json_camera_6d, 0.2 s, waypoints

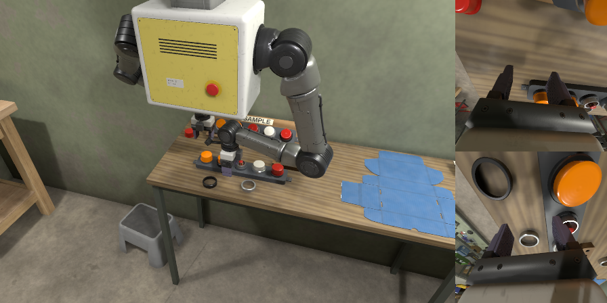R 11 64 1305, 1 79 61, 32 -58 75, 71. L -109 -70 1472, 1 80 61, 95 19 -26, 61. Base. Camera 914, -1 -79 -61
{"right": {"position": [0.011, 0.064, 1.305], "rotation": [-0.946, -0.187, 0.266, 0.325, -0.579, 0.748], "gripper": 0.071}, "left": {"position": [-0.109, -0.070, 1.472], "rotation": [0.321, -0.577, 0.751, 0.947, 0.187, -0.261], "gripper": 0.061}, "base": [0.000, 0.000, 0.000]}

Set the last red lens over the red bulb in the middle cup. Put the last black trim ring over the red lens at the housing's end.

{"right": {"position": [-0.027, 0.080, 1.305], "rotation": [-0.946, -0.188, 0.265, 0.325, -0.579, 0.748], "gripper": 0.071}, "left": {"position": [-0.141, -0.092, 1.517], "rotation": [0.319, -0.578, 0.751, 0.948, 0.187, -0.259], "gripper": 0.061}, "base": [0.000, 0.000, 0.000]}
